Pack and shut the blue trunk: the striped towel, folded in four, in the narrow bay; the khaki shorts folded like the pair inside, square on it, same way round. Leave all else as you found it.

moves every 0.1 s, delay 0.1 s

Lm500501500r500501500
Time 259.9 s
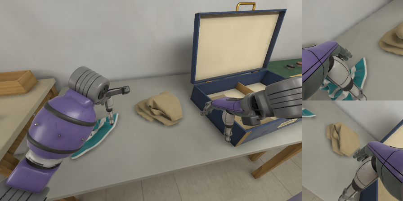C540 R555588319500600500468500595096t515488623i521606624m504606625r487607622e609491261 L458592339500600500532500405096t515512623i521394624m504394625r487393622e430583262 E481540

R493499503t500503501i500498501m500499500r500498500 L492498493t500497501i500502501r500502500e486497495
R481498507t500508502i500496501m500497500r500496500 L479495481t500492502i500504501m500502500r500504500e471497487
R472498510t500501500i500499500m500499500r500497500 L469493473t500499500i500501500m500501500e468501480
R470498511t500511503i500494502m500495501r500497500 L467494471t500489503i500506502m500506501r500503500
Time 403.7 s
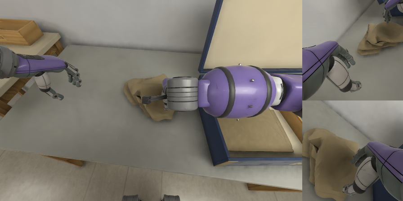C555 R515604322500600507505493600060t515509624i521584626m504584625r487585622e589553286 L436576312500600500450500413046t515483624i521423625m504423625r488423622e374530235 E500555

R501511500499500500500
R501511499
R500512499e500503499
R500512500e500502500
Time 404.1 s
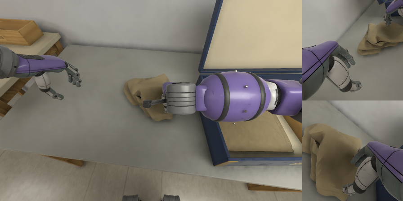C555 R515610321500600506505494600060t515509624i521584626m504584625r487585622e589555285 L436576312500600500450500413046t515483624i521423625m504423625r488423622e374530235 E500555

R501512500
R501512500
R501512500
R500512500
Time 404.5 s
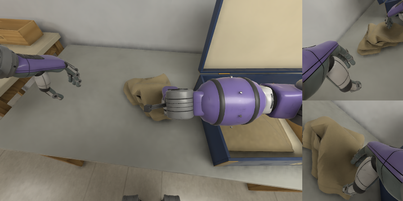C555 R515615321500600506505494600060t515509624i521584626m504584625r487585622e589557285 L436576312500600500450500413046t515483624i521423625m504423625r488423622e374530235 E500555

R501512499
R501512499499500500500
R501512500
R500512500
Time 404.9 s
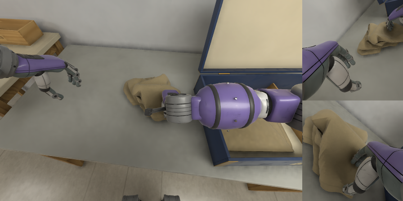C555 R516620321500600506505494600060t515509624i521584626m504584625r487585622e588559284 L436576312500600500450500413046t515483624i521423625m504423625r488423622e374530235 E500555

R500511500
R501508499
hold
Ri501500499
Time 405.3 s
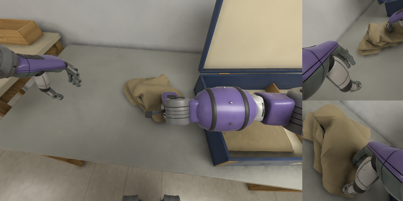C555 R516623321500600506505494600060t515509624i521585626m504584625r487585622e588561283 L436576312500600500450500413046t515483624i521423625m504423625r488423622e374530235 E500555

Rm499501500
Rt500502500i501498500m499499500r500498500
Rt500505500i500497501m500499500r500494500
Rt501510500i500494501m500497500
Rt501514499i500492500m500496500
Rt501512499i500491500m500496500r500497500
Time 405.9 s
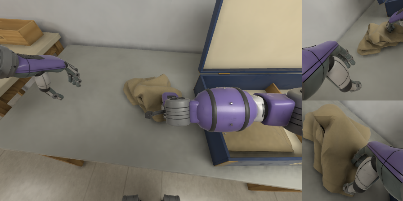C555 R516623321500600506505494600055t515513624i521584625m504583625r487580622e588561283 L436576312500600500450500413046t515483624i521423625m504423625r488423622e374530235 E500555

Rt500509499i500491500m500495500r500496500
Rt500504500m500495500r500495500
Rt499501500r500495500
Rt500499500r500496500
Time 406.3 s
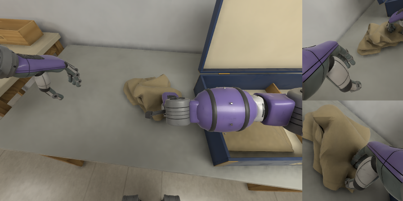C555 R516623322500600506505494600038t516525624i521579626m504577625r487575622e588561283 L436576312500600500450500413046t515483624i521423625m504423625r488423622e374530235 E500555

Rt500497501r500499500
Rt500495501i500497500m500498500r500502500
Rt499495501i500496500
Rt500499500m500497500r500499500
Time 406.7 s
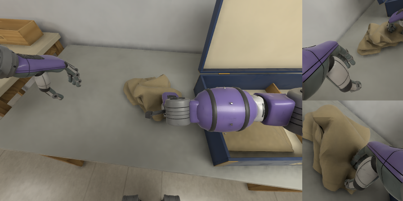C555 R516623322500600506505494600042t515520625i521578626m504575625r487575622e588561283 L436576312500600500450500413046t515483624i521423625m504423625r488423622e374530235 E500555

Ri500494500m500497500
Rt500503500i500498500m500499500r500496500
Rt500508498i500495499m500499499
Rt501513498i500493499m500497499
Rt501513497i500491498r500499500
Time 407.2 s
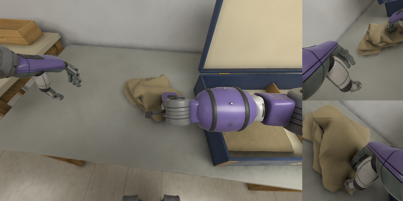C555 R516623322500600506505494600038t515523624i521577626m504574625r487571622e588561283 L436576312500600500450500413046t515483624i521423625m504423625r488423622e374530235 E500555

Ri500492499m500497500r500499500
Rt500505499i500493499m500497500r500498500
Rt500503500i500494500m500497500r500497500
Rt500503500i500494500m500497500
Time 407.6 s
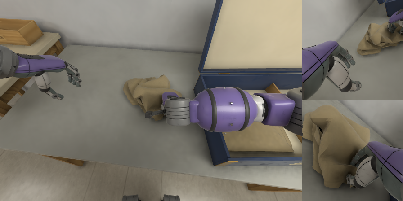C555 R516623322500600506505494600022t516535622i521572625m504570624r487570622e588561283 L436576312500600500450500413046t515483624i521423625m504423625r488423622e374530235 E500555

Rt500503500m500497500r500497500
Rt500504499i500493499m500497500r500497500
Rt500504499m500497500r500497500
Rt500504499i500493499m500497500r500497500
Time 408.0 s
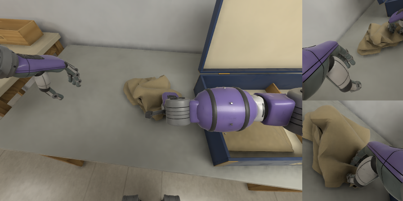C555 R516623322500600506505494600015t516537622i521568625m504567625r487566622e588561283 L436576312500600500450500413046t515483624i521423625m504423625r488423622e374530235 E500555

hold
R500502499t500504499m500497499r500498500
Ri500496499r500498500
Ri500496499
Rt499503499m500498500
hold
Rr500499500
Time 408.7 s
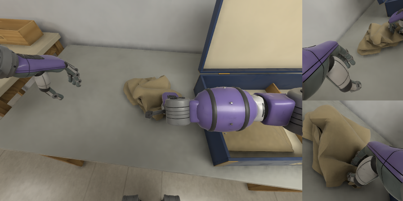C555 R516623322500600506505494600008t516540621i521564624m504563624r487562622e588561283 L436576312500600500450500413046t515483624i521423625m504423625r488423622e374530235 E500555

Ri500496500m500498500
hold
Rt500504499r500499500
Ri500496499m500498499r500498500
Rt500505499
Rm500498500
Rm500498500
Rr500499499
Ri500496499m500497499r500498499
hold
Rt500505498
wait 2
R499496499
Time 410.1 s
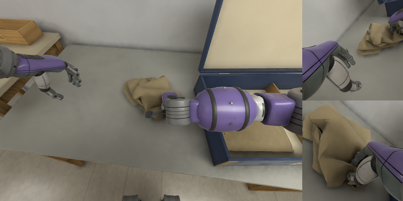C555 R516623321500600506505494600005t516541622i521561624m504561624r487559621e588561283 L436576312500600500450500413046t515483624i521423625m504423625r488423622e374530235 E500555

R498490499e500493504
R498487500t500505499e500491505
R498486501
R498486501
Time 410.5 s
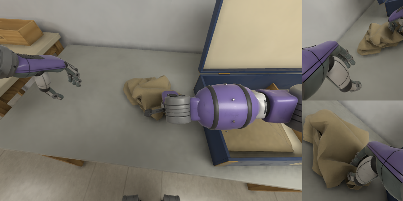C555 R515620321500600505505495600004t516541622i521561624m504560624r487559621e588559284 L436576312500600500450500413046t515483624i521423625m504423625r488423622e374530235 E500555

R498486501t500505498i500496499m500498500r500499500
R498485500
R498486500t500506498
R498486501
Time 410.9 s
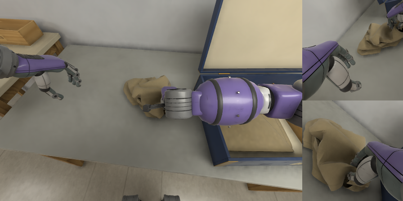C555 R514614321500600505505495600004t516541622i521561624m504560625r487558621e588557285 L436576312500600500450500413046t515483624i521423625m504423625r488423622e374530235 E500555

R498486501m500498499
R498486500r500499500
R498487500i500495499m500497499e499491504
R498491500
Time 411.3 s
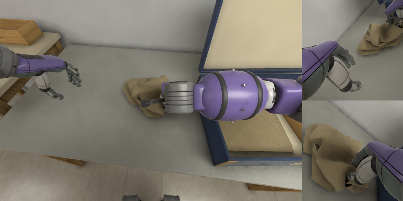C555 R514608322500600505505495600004t516542622i521561624m504560624r487558621e588555286 L436576312500600500450500413046t515483624i521423625m504423625r488423622e374530235 E500555

hold
Rr500499500
Rt500507498
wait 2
R497489504502499500500m501497499 L496499500501499500500
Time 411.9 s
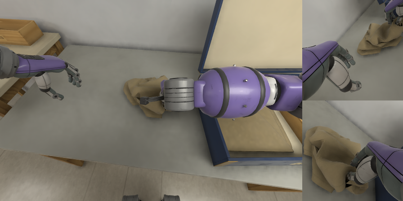C555 R513606322500600505505495600004t516541623i521560625m504560625r487557621e587553287 L436576312500600500450500413046t515483624i521423625m504423625r488423622e374530235 E500555

R493478507504498500500i500495498 L493498499502499499500
R491474507505497500500 L491497499502499499500
R491475507505498500500r500499500 L491497499502498499500
R492474508505498500500e494487508 L491497500503498498500
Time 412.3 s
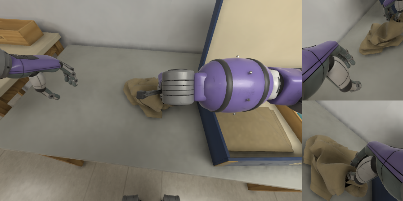C555 R510597324500599511502489599003t517542623i521560625m504560625r487556621e586550289 L433575312501600503452503413046t515483624i521423625m504423625r488423622e373528232 E500555

R491474508505498500500e495485508 L491497500503499498500
R491474508505497500500 L491497500503499499500
R491474508505497500500 L491497500503498499500
R492475508505498500500 L491498499502498499500
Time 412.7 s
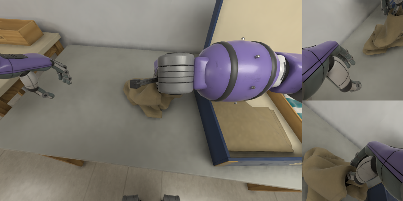C555 R507585328500598518499482598003t517542623i521560625m505560625r487556622e584545292 L429573312503600507454508412046t515483624i521423625m504423625r488423622e373524227 E500555

R492475508505498501500 L491498499502499499500
R492474508505498501500 L491497500503499498500
R491474508505498500500e494484506 L491497499503498498500
R491474508505498500500 L491497499502498499500
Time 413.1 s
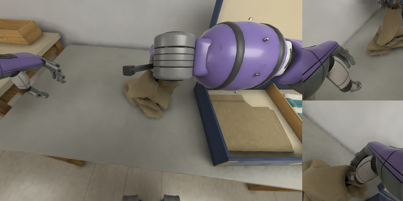C555 R503574332498597526496474597003t517542623i521560625m505560625r487556622e581540294 L425572312505599511456513411046t515483624i521423625m504423625r488423622e373521222 E500555

R492475507505498500500 L491497499502499499500
R492475507505497500500 L492497500503499499500
R491475508505497500500 L492498500503499499500
R492474508505498501500 L492498501502499499500
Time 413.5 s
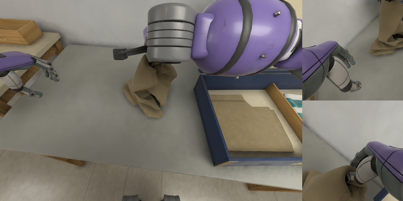C555 R499563336497594533492467594003t517542623i521560625m505559625r487556622e578534296 L422571311507599515458517411046t515483624i521423625m504423625r488423622e374518218 E500555

R493474508506498501500e495486502 L492498501502498499500
R492474508506498501500e496485502 L493498502502499499500
R492474508506498501500e495489502 L493498502502499499500
R492475508506498501500e497488501 L493498502502499499500
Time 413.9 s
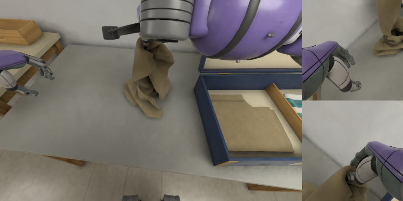C555 R495550340495591541490459590003t517542623i521560625m505559625r487556622e576528298 L418570312508598519460520411046t515483624i521423625m504423625r488423622e374517215 E500555

R492474509506497501500e497488501 L494497502502499499500e500499495
R493474508506497502500e497490501 L493498501502499499500e500503495
R493474508506498502500 L493498502502498499500e500501494
R492473508506498501500 L493497502503498499500
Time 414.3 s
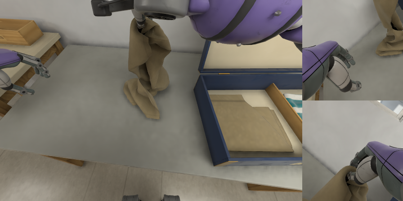C555 R492539344491587549487450586003t517542623i521560625m505559625r487556622e574523298 L415569313509597522462524411046t515483624i521423625m504423625r488423622e375517213 E500555

R492474508506498501500 L493498502
R493475508506498501500 L493498502502499500500
R493474508506497501500 L493498502502499499500
R492474508506497501500 L493498501502499499500
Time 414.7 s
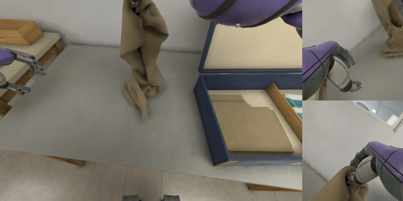C555 R489529348489583555485444582003t517541623i521560624m505559625r487556622e572520298 L412568314510596525464527411046t515483624i521423625m504423625r488423622e375516212 E500555

R492475508505498502500e494488500 L493498501502499499500
R492474508506498502500 L493498502502499499500
R493474508506498501500i499495499 L493498502502499499500
R493474508506498501500 L493498502503499499500
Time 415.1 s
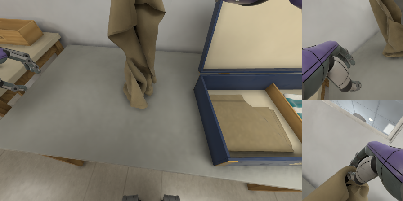C555 R485517351486578561483437576003t516541623i521560624m505559625r487556622e570515298 L409567315511595528466530411046t515483624i521423625m504423625r488423622e375516210 E500555

R492474508506497501500 L493498502
R492474508506497501500t500508497i500495498m500497499 L493498502502498500500
R493475508506498501500e495490499 L494498502502498499500
R496485504
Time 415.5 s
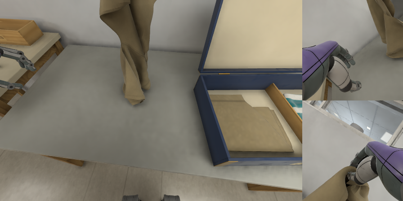C555 R482506355482572567481431570003t516541623i521560625m504559625r487556622e567512298 L406566316511594532468533411046t515483624i521423625m504423625r488423622e376516209 E500555

R499494501 L499499500
hold
L500500500
hold
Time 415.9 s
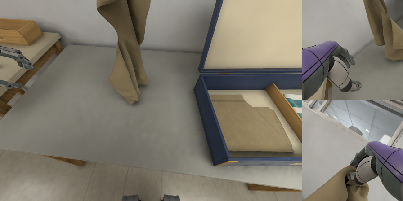C555 R481503356482571568481429568003t516541623i521560625m504559625r487556622e566510298 L406566316512594532468534412046t515483624i521423625m504423625r488423622e376516209 E500555

E501495
E504475
E508448
E511429
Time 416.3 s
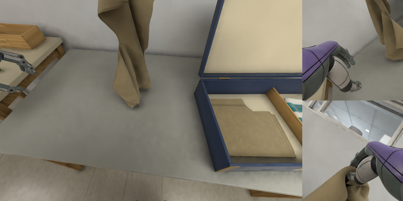C552 R482504356483571568482429569003t516541623i521560625m504559625r487556622e567511297 L406567316512594532468534412046t515483624i521423625m504423625r488423622e375517209 E501552

E510432
E507455
hold
hold
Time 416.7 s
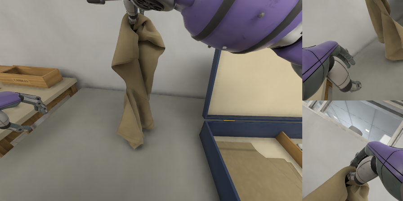C537 R487510354485571569485429569003t516541623i521560624m504559625r487556622e570517292 L410572318513594531464534413046t515483624i521423625m504423625r488423622e375523212 E503537

hold
hold
hold
hold
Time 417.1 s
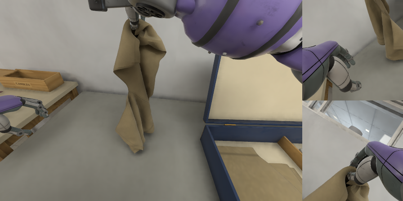C536 R487510354486571569485429569003t516541623i521560624m504559625r487556622e570517291 L410573318513594531464534413046t515483624i521423625m504423625r488423622e375523212 E503536

hold
hold
hold
hold
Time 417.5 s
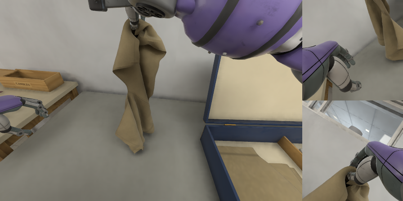C536 R487510354486571569485429569003t516541623i521560624m504559625r487556622e570517291 L410573318513594531464534413046t515483624i521423625m504423625r488423622e375523212 E503536

hold
hold
hold
hold
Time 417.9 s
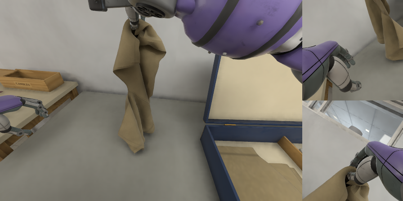C536 R487510354486571569485429569003t516541623i521560624m504559625r487556622e570517291 L410573318513594531464534413046t515483624i521423625m504423625r488423622e375523212 E503536

hold
hold
hold
hold
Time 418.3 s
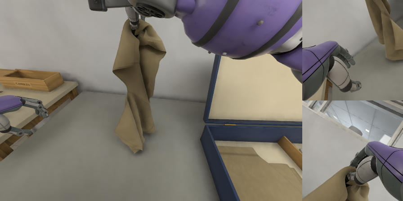C536 R487510354486571569485429569003t516541623i521560624m504559625r487556622e570517291 L410573318513594531464534413046t515483624i521423625m504423625r488423622e375523212 E503536

hold
hold
hold
hold
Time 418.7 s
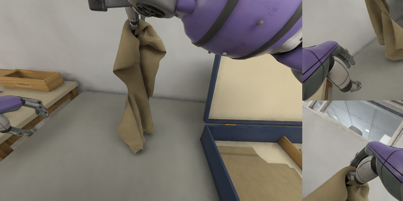C536 R487510354486571569485429569003t516541623i521560624m504559625r487556622e570517291 L410573318513594531464534413046t515483624i521423625m504423625r488423622e375523212 E503536

hold
hold
hold
hold
